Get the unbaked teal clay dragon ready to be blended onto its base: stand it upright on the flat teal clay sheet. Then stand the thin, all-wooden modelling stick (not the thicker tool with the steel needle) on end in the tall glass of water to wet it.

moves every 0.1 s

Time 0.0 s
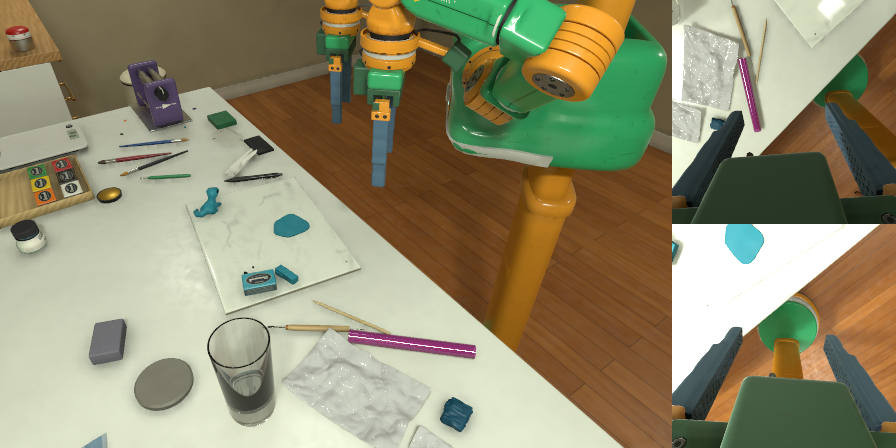C539 R500598454500600499519501598080e524546499 L512587390499600501520500598080e556540365

R501500501 L501500501500500500476
R503500506 L499501501502501502500
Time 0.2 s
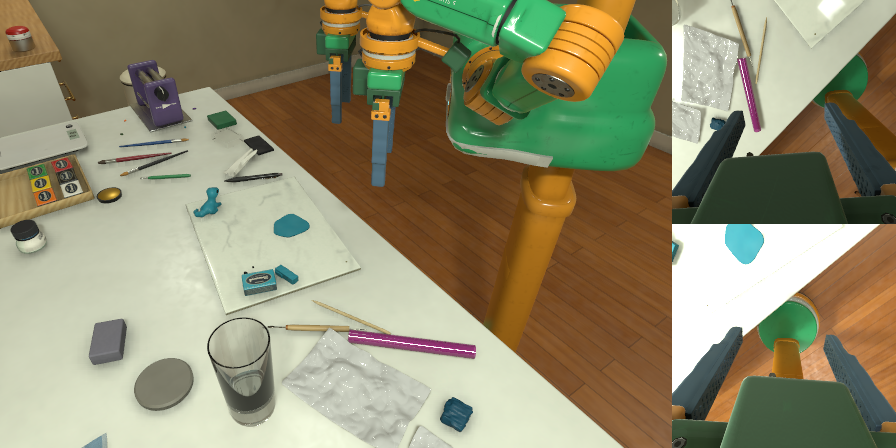C539 R500598454500600499519500598080e524546499 L512587390499600501520500598078e556540365

R506499515 L496503503506502506500
R509497527 L491507505511504511500
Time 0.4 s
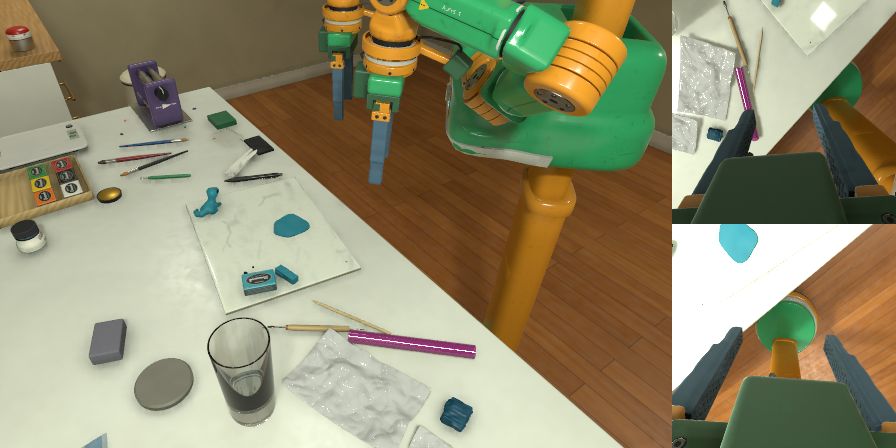C539 R501597459500600499519501598080e524546503 L511588391493599508522494597056e557543363

R512496538 L486510508516506516500
R515496545 L479514514518508520500
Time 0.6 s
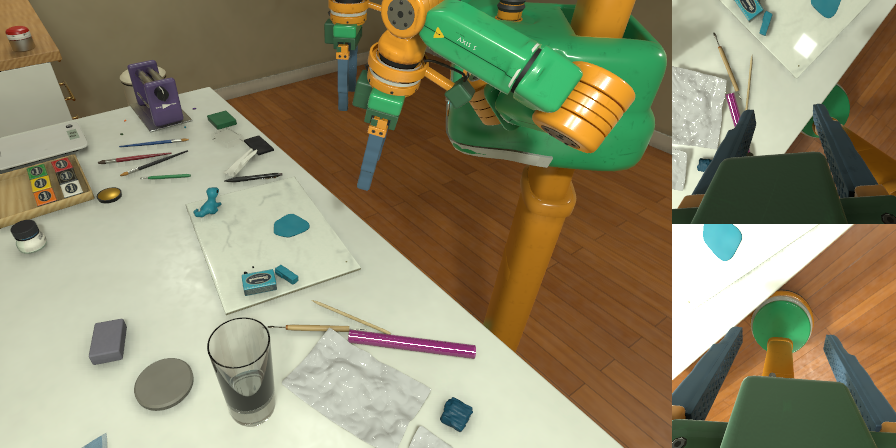C539 R503597465500600499519501598080e525545512 L508590392484597518527486595056e560551360

R516496547 L472518520518508521500
R515497548 L465522526516507520500
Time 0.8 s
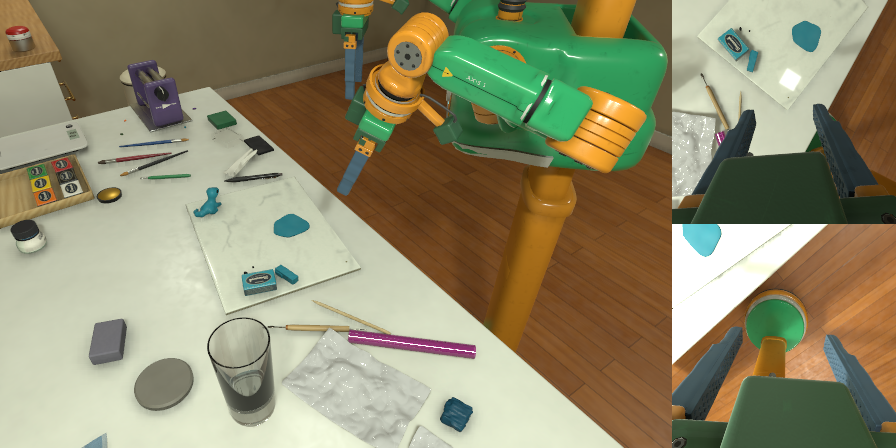C539 R507595478499600498519502598080e529546522 L499596397468587536537476590056e564557358

R515497548 L459524532513505519500
R514497545 L456525536509503517500
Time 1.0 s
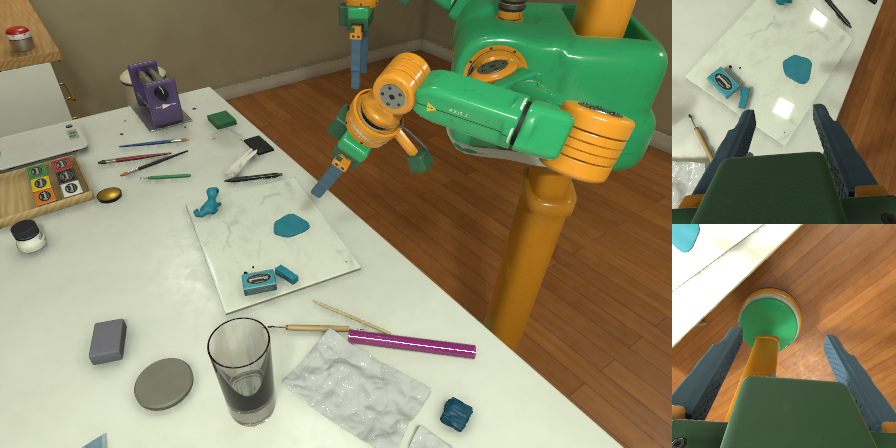C539 R509595488499600498519502598080e533547531 L490602404459579545544474586056e562560358

R513497540e522503526 L457525537505501514500
R510497530 L458525538501500511500
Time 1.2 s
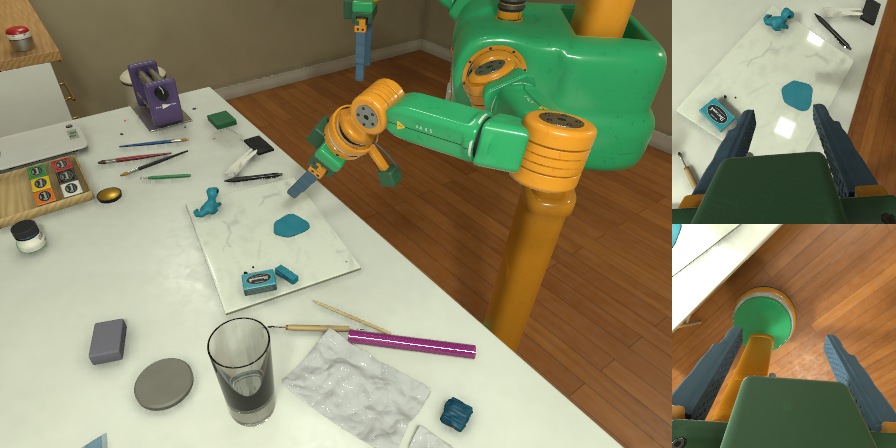C539 R512594496499600498519502598080e539548537 L480608413453574548547476585056e554562357

R507498518 L459523538499498509500
R504500509 L459523539498497507500
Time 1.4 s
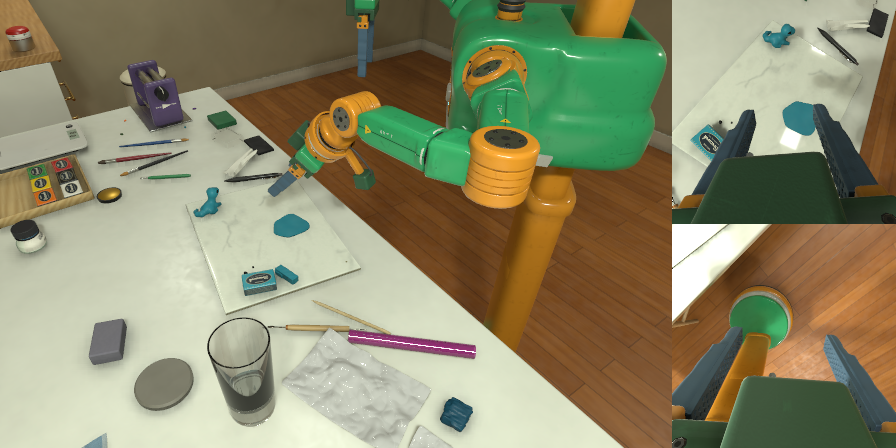C539 R513594499499600499519501598080e541549540 L471613421449572546548479585056e542568358

R502500503 L459523539496497506500
L460523538495496505500
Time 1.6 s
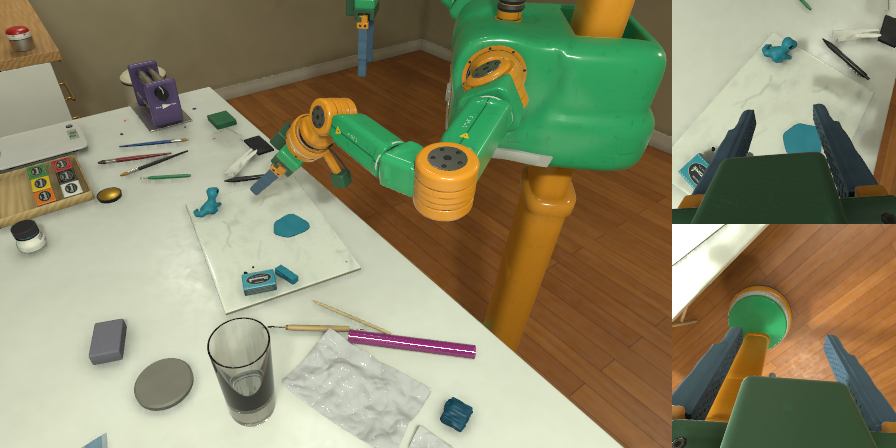C539 R513594499500600499519501598080e541549540 L461619430446572543547483587056e529576363

L461523539494495504500
L464521537493495503500e461521545
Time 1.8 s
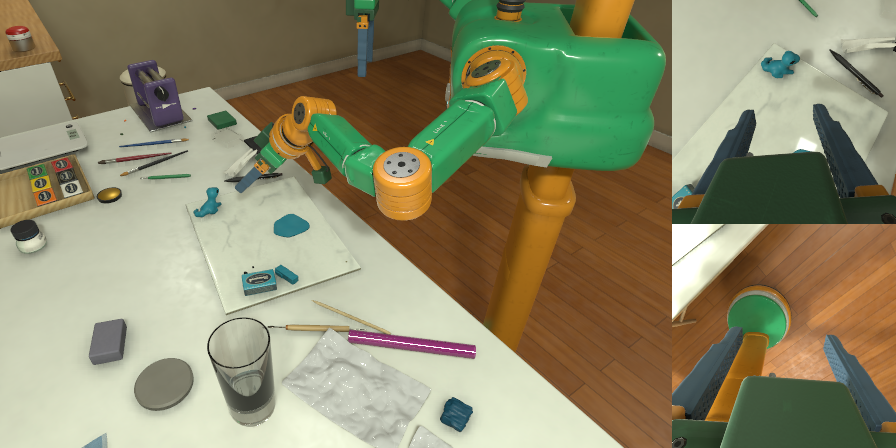C539 R513594499500600500519500598080e541549540 L452624439444573538545488589056e519583373

L468519533493495502500e468513546
L471517529493495502500
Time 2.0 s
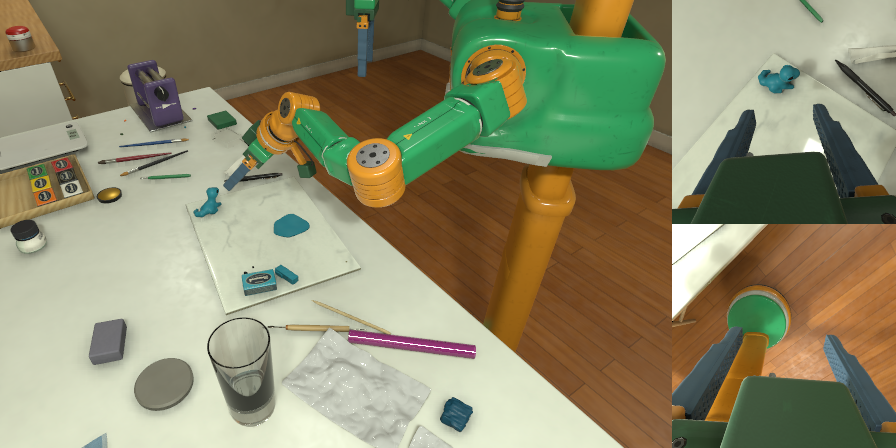C539 R513594499500600500519500598080e541549540 L445628446442575532542494591056e511586383

L473517528493495501500
L480513521495496501500
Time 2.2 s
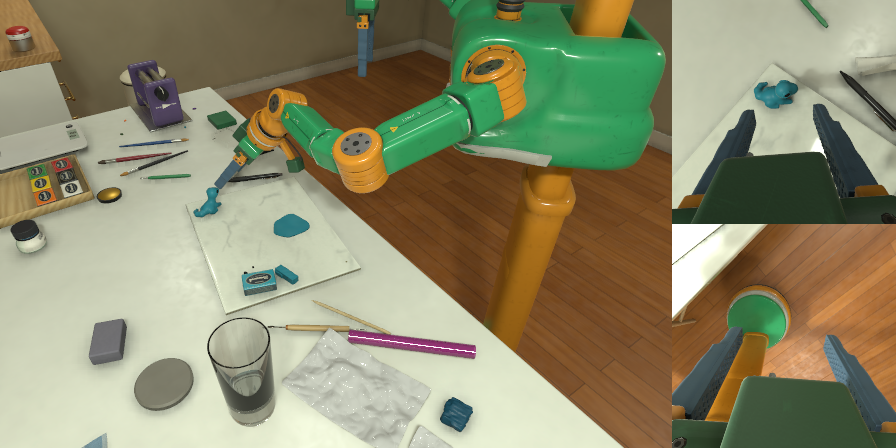C539 R513594500500600500519500598080e541549540 L439632452441577526539498592056e506587393

L488508513497498501500
L495504505
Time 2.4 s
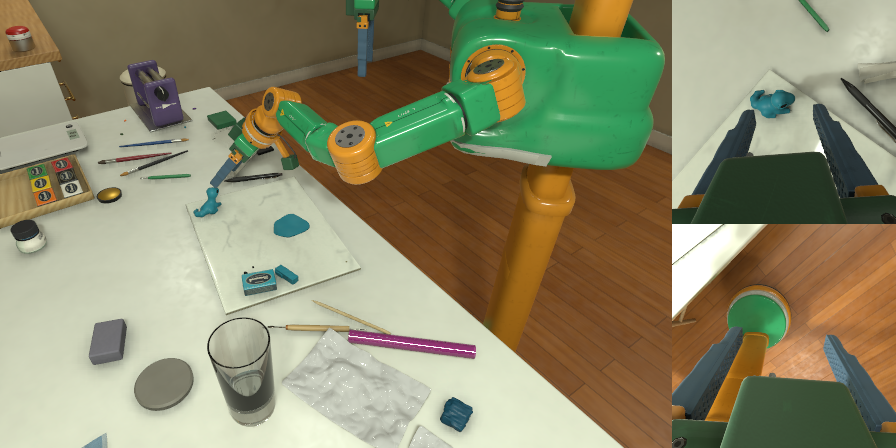C539 R513594500500600500519500598080e541549540 L437633454441577524538500592056e505588399

hold
hold
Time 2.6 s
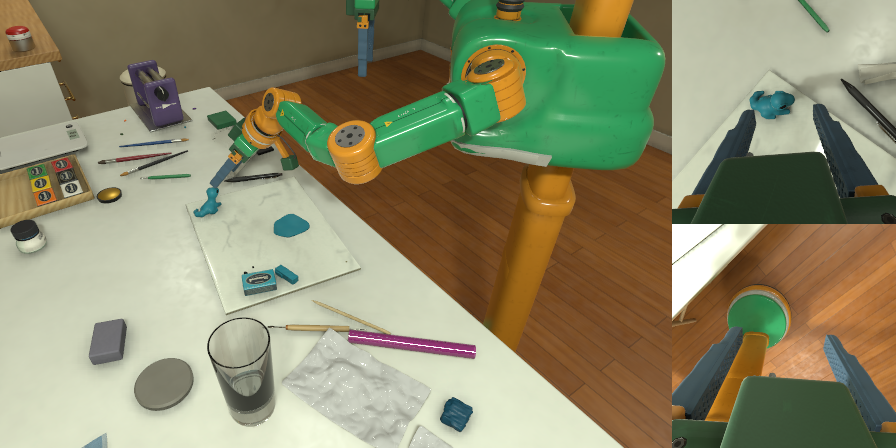C539 R513594500500600500519500598080e541549540 L437633454440577524538500592056e505588400

hold
hold
hold
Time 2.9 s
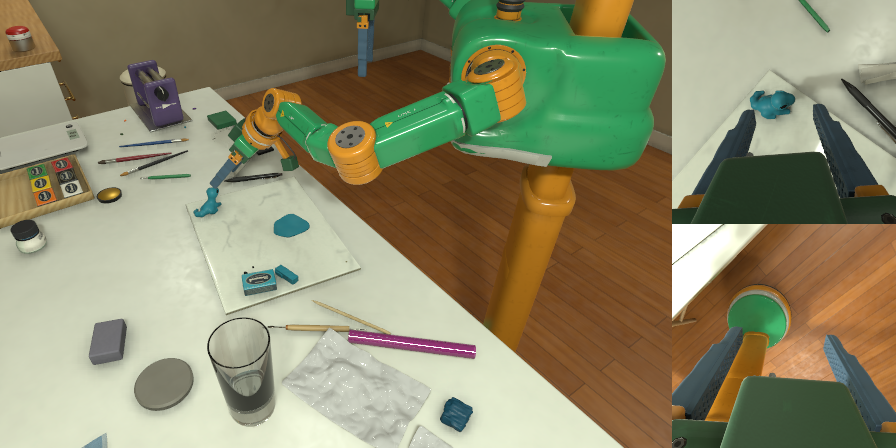C539 R513594500500600500519500598080e541549540 L437633454440576524538500592056e505588400

hold
R502500500
hold
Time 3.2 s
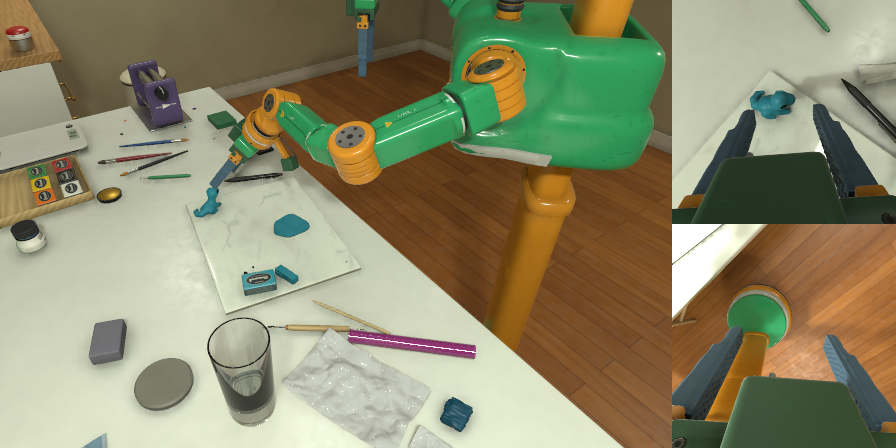C539 R513594500500600500519500598080e541549540 L437633454440576524538500593056e505588400

hold
L500501500500500501497
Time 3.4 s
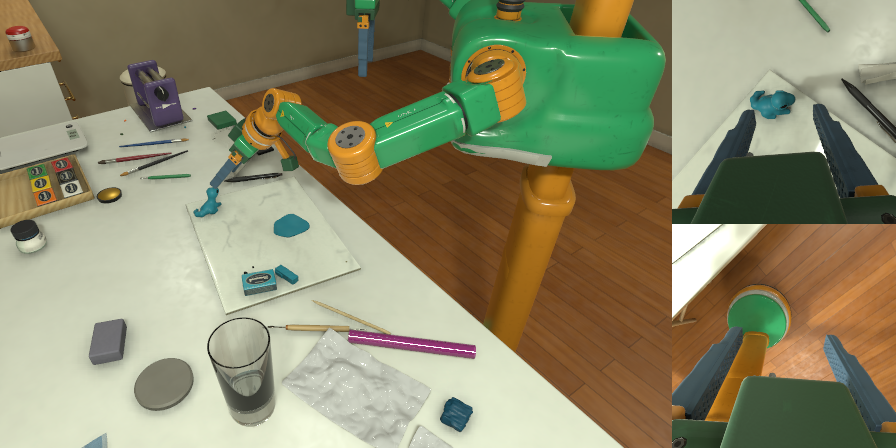C539 R513594500500600500519500598080e541549540 L437633454440576524538500593056e505588400

L494508502501499503500
L489516505503499506497
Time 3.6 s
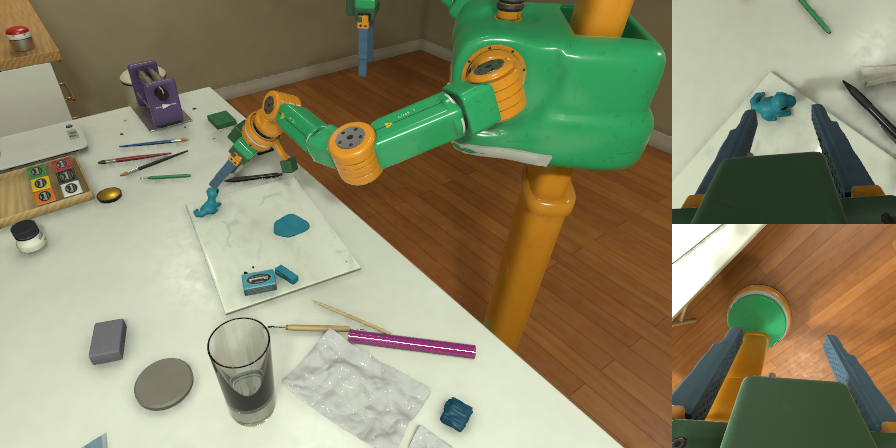C539 R513594500500600500519500598080e541549540 L436635454439575524537500593053e505589401

L486522507503500507500
L484523506502501505497
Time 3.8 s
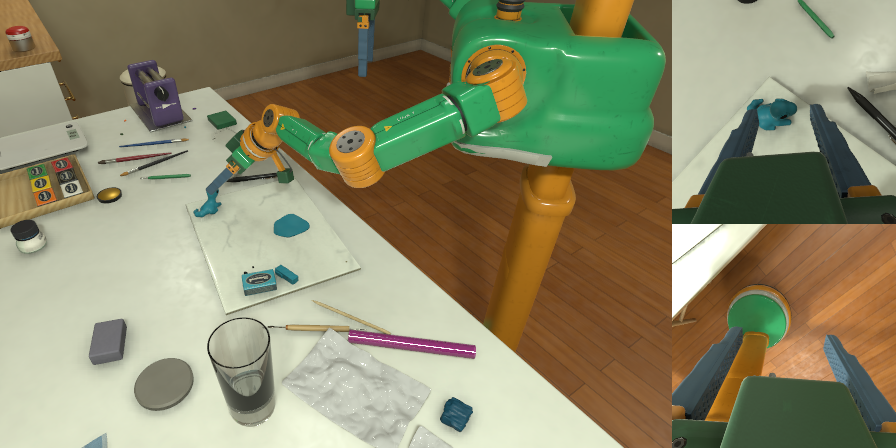C539 R513594500500600500519500598080e541549540 L432640456435571526537500593050e506592403

L487519505501500503500
L491513504
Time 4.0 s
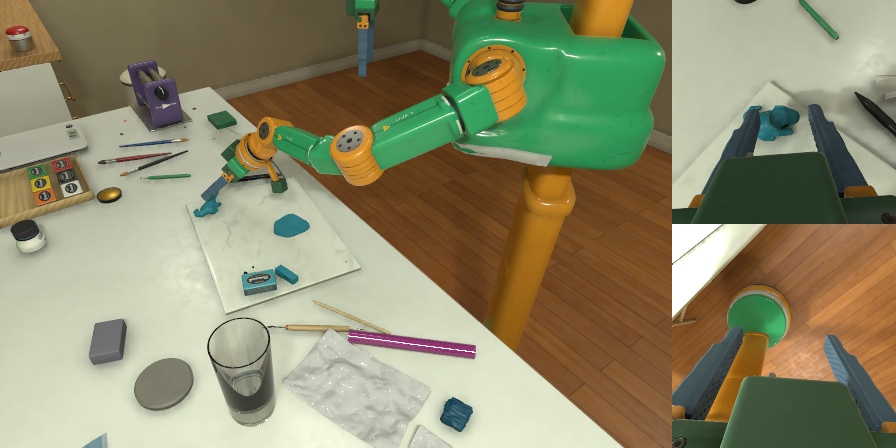C539 R513594500500600500519500598080e541549540 L428645457434570527537500593047e506593408

L496506503
L500501501
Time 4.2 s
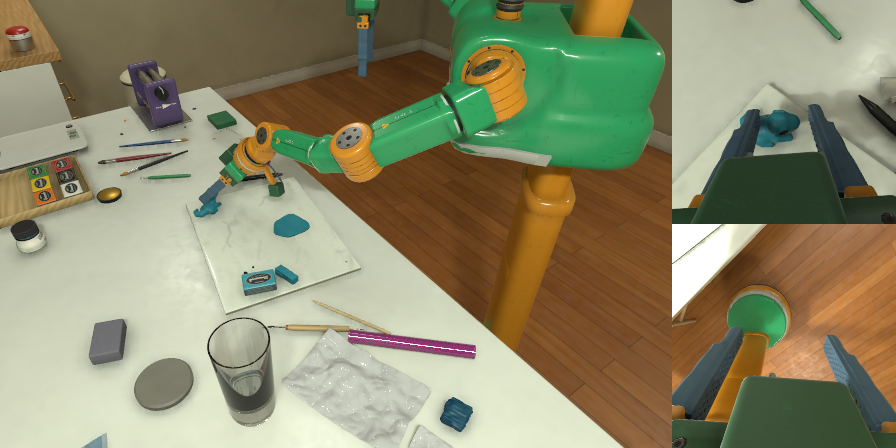C539 R513594500500600500519500598080e541549540 L427646458433570527537500593047e506594410

hold
L502500499500500500497
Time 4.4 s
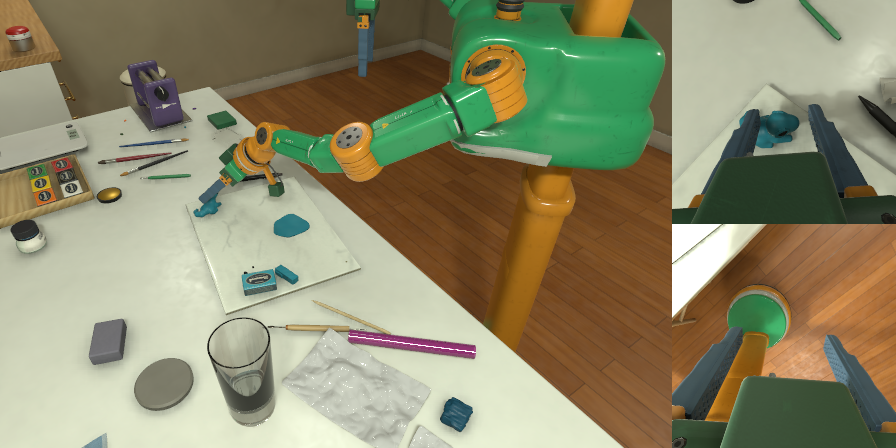C539 R513594500500600500519500598080e541549540 L427646458433570527537500593047e506594410

R501500499 L502500499500500500496
hold
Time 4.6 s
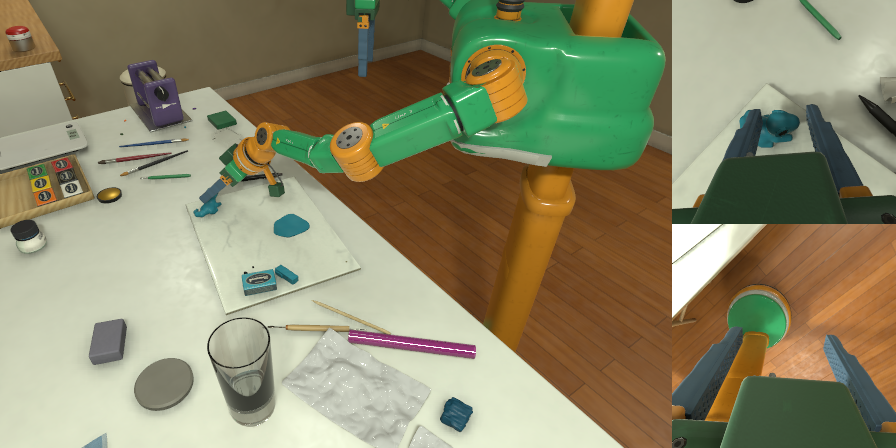C539 R513594500500600500519500598080e541549540 L427646458433570527537500593043e506594410

L501499500500500500497
hold
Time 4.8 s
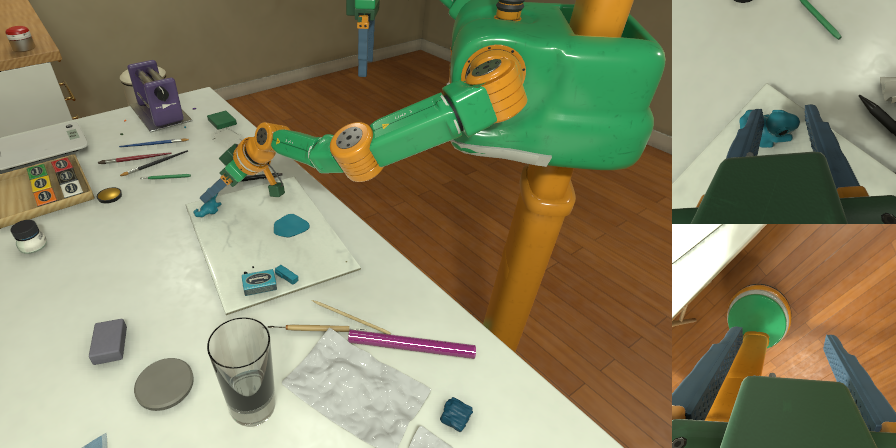C539 R513594500500600500519500598080e541549540 L427646458433570526537500593040e506594410

L502499500500500500497
hold
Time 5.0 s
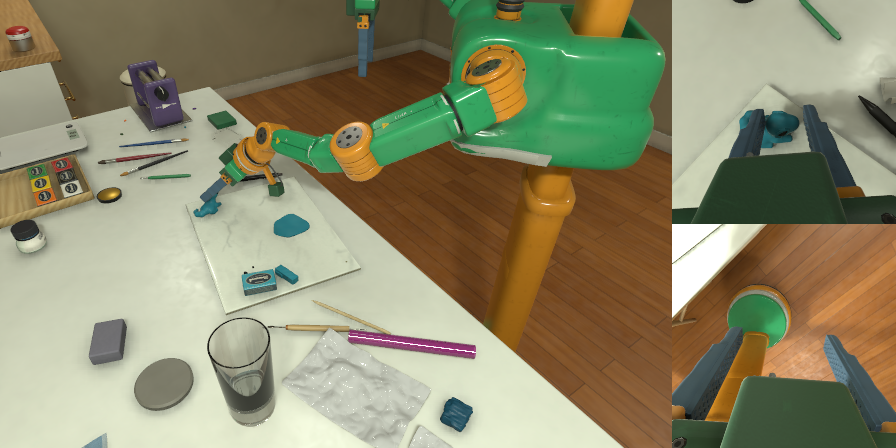C539 R513594500500600500519500598080e541549540 L427646458433570526537500593037e506594410

L502500499500500500497
hold
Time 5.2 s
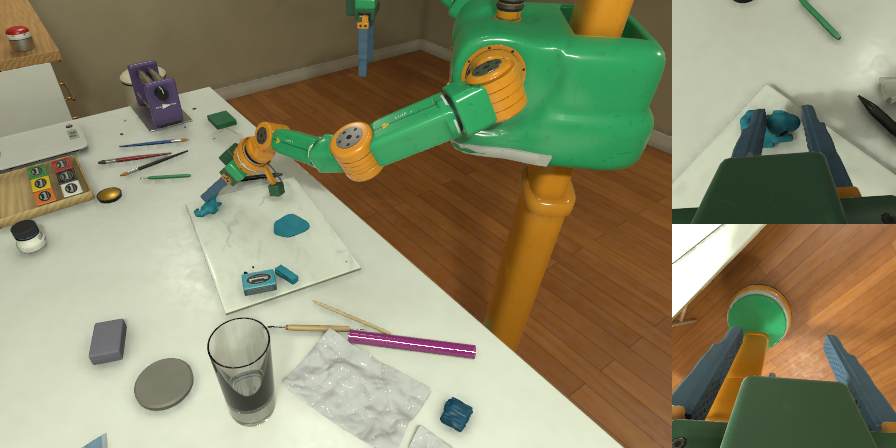C539 R513594500500600500519500598080e541549540 L427646458433570526537500593034e506594410

L501500499501500500497
hold
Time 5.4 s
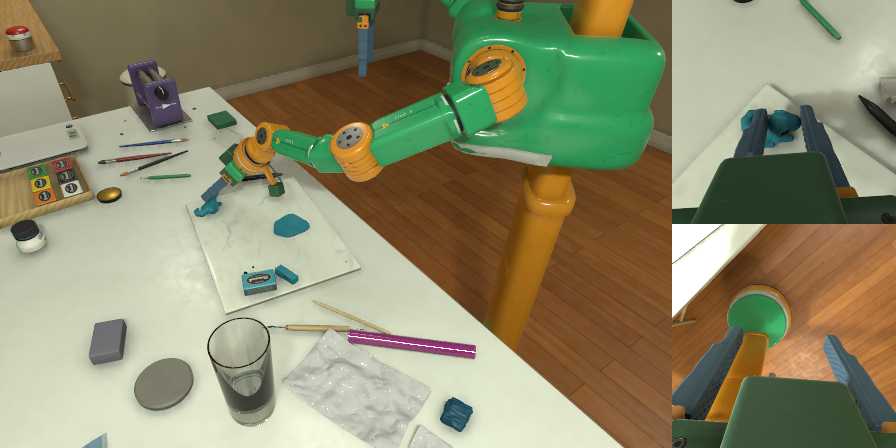C539 R513594500500600500519500598080e541549540 L427646458433570527537500593031e506594410

L502499500500500500497
hold
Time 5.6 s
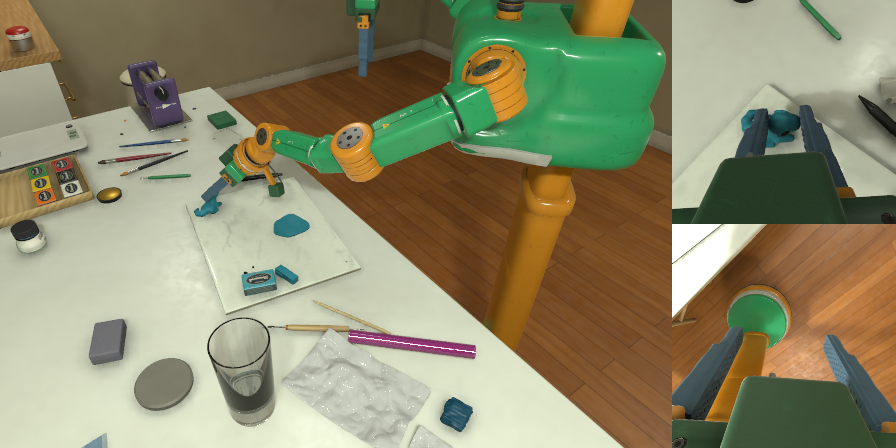C539 R513594500500600500519500598080e541549540 L427646458433570527537500593030e506594410

L501500500
hold
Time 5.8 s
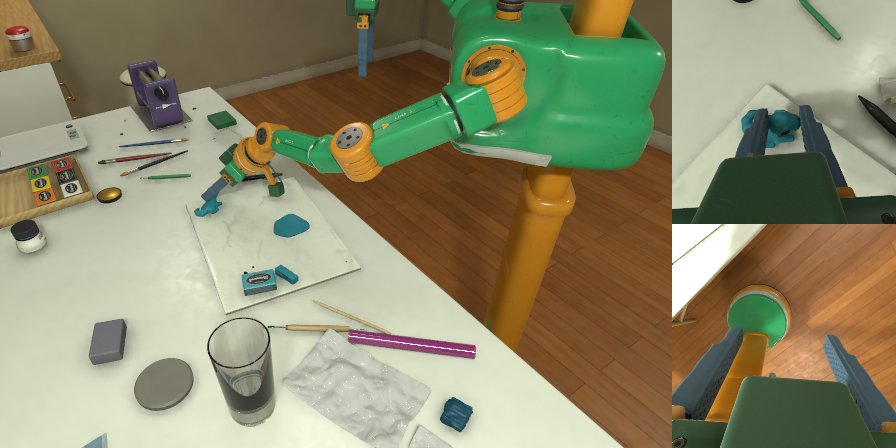C539 R513594500500600500519500598080e541549540 L427646458433570527537500593029e506594410

hold
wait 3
L502500499
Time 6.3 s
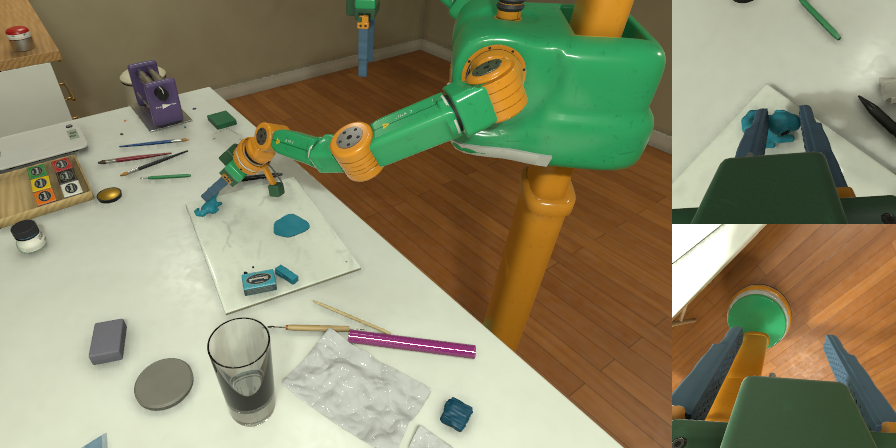C539 R513594500500600500519500598080e541549540 L427646458433570527537500593029e506594410

hold
hold
